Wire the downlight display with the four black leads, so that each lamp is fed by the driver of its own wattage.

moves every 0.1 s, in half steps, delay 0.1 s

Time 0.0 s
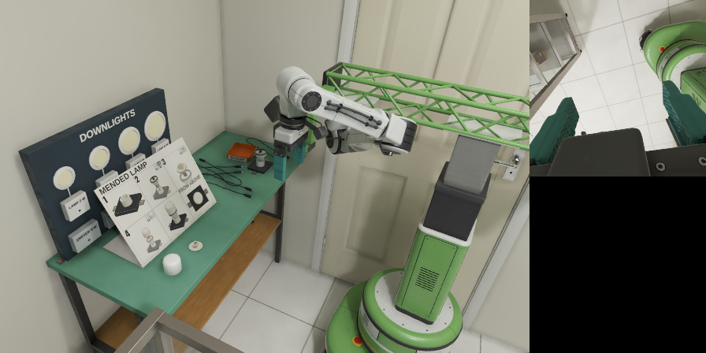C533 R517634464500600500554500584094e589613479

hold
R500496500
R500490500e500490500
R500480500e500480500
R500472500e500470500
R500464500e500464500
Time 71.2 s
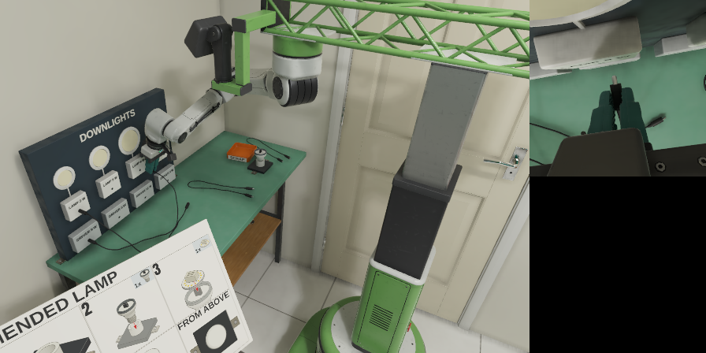C533 R393693551469594516546500589011e475619595

R480502503499500502500e490500493
R485498508
R490498505
hold
hold
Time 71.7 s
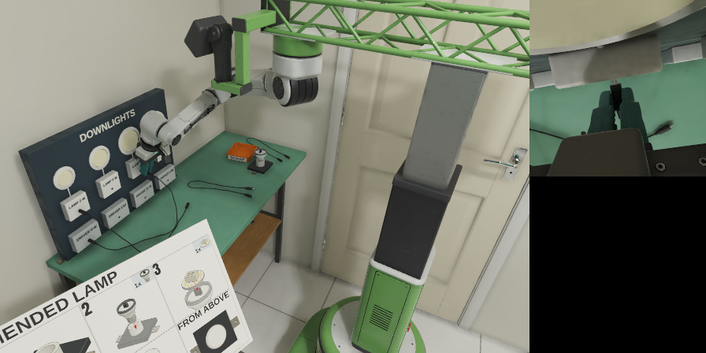C533 R389694551468594516546500589011e472619593

hold
R493498502
R490498505
R488498507501498502500
R485498508
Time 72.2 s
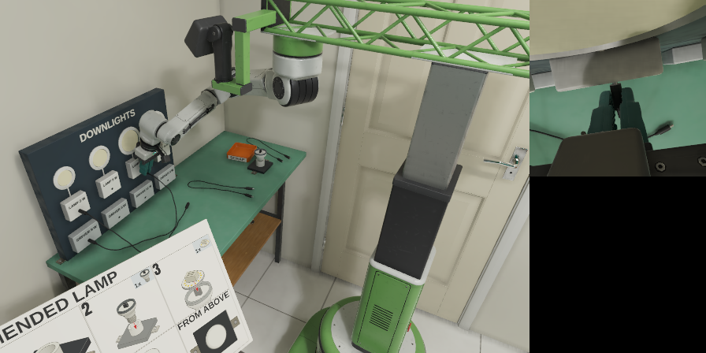C533 R388694551469594516546500589011e472619593

R481496509503500505500
R478496510
hold
hold
hold
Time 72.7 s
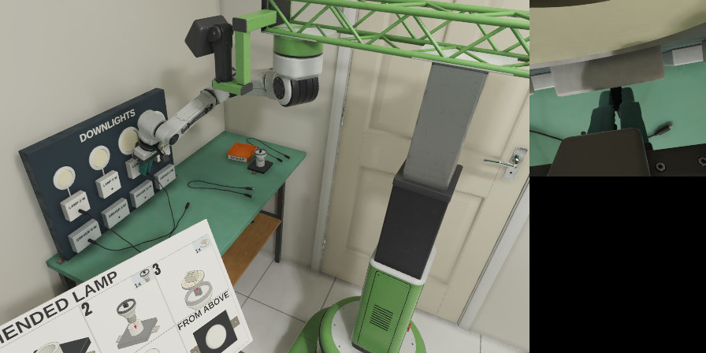C533 R388694551470594516546500589011e471619593

R485494508
R488494507
R493494504
R495494503501500504500
R498494499
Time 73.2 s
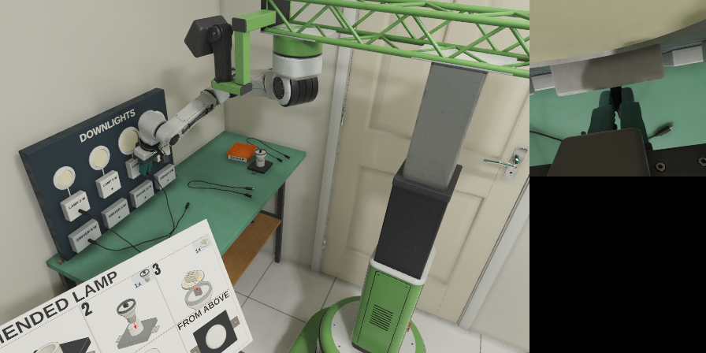C533 R387694551469594516546500589011e472619593

R501494498
hold
hold
hold
R496496501
R491496503
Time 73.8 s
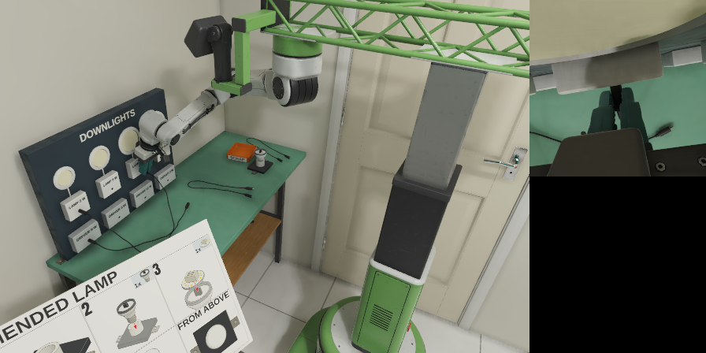C533 R388693551468593516546500589011e472620593

R486494506501498502500
R483494509e492492498
hold
hold
hold
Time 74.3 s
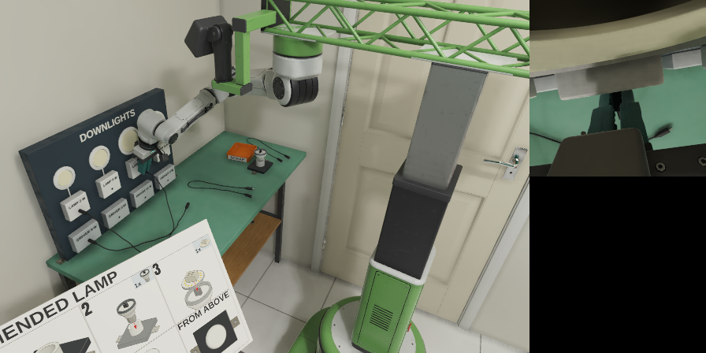C533 R387693552469594516546500589011e471618593

R496498501
R502500499499500502500
R502500499499500502500
hold
hold
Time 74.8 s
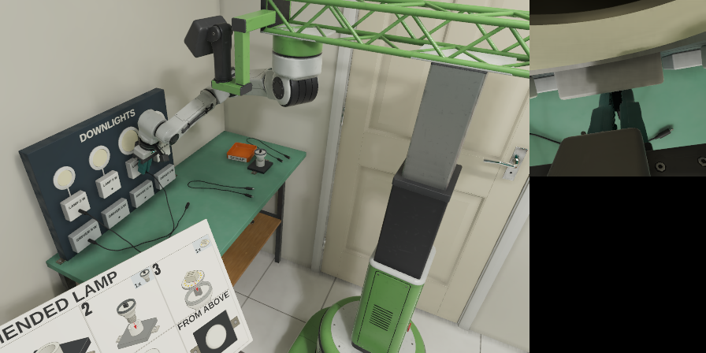C533 R387693552468593516546500589011e472619593

R500500500
R498500499500500500511
R498500501
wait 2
R501498498500500500506
R505490497
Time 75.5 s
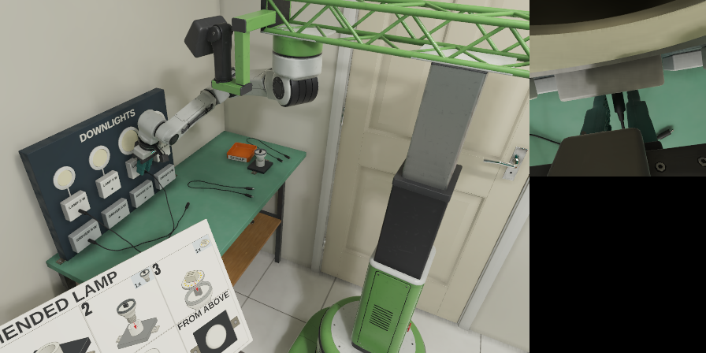C533 R386693552468593516546500589022e472619593

R512480493
R521462492500502500500
R527446487499506498500e505470512
R536436484497516497500e503466511
R547440481497526497500e503474509
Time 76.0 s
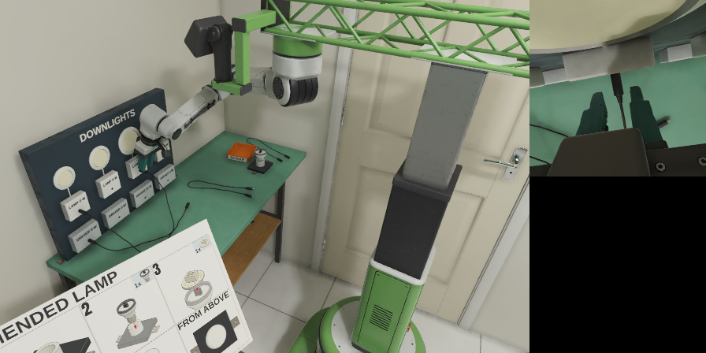C533 R390686550468593517547500588028e473615595

R556460481497536495500e505492506
R561482483495540494500e506508502
R567510491495544494500e514526502
R571530498497544495500e520538502
R568544502499544496500e523544501
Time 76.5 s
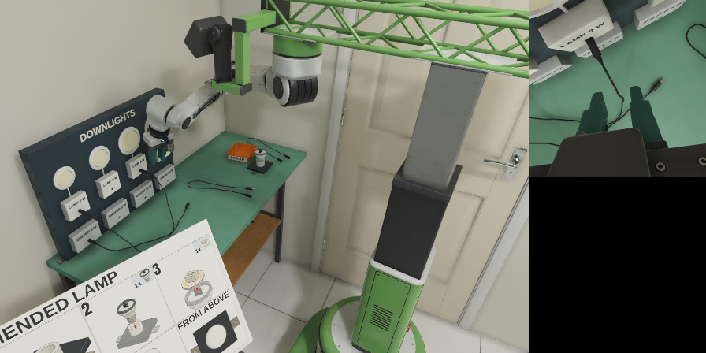C533 R405678546478595522572501569028e475615597

R562550504501544498500e522548496
R549564504502544499500e517554491
R534574504502542499500e511558483
R524582503502542499500e507560477
R518584503504542499500e506560473
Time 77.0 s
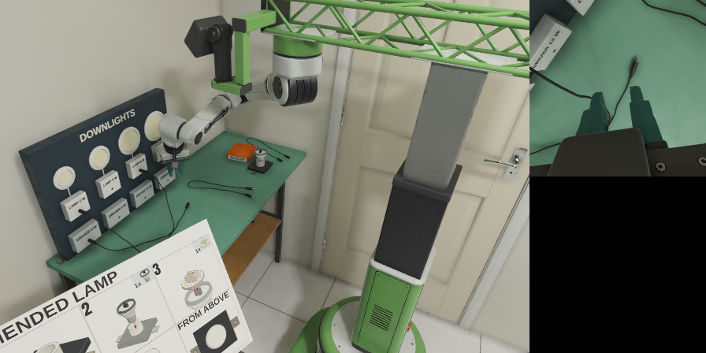C533 R419693546490595529594500535028e480628595

R515586505506544502500e505560468
R512584508506542502500e507558469
R509580511506536502500e507552471
R507574511504528501500e506542473
R503556509504518501500e506528481
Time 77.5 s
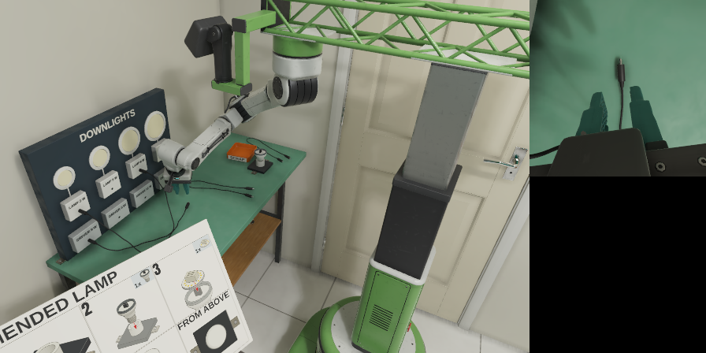C533 R423716548502594534600499498028e482644587

R502538507502508501500e503516488
R501518504
hold
hold
hold
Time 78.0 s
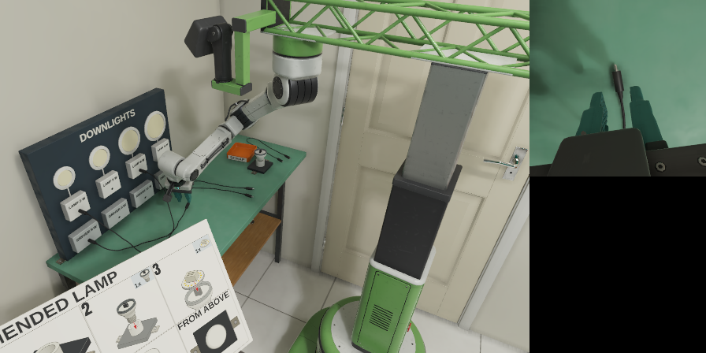C533 R424725550504593536599500489028e483648584

R499508502
R501520504
R503534509
R504540514e515522490
R502536513e520526487
R502528509e518524489
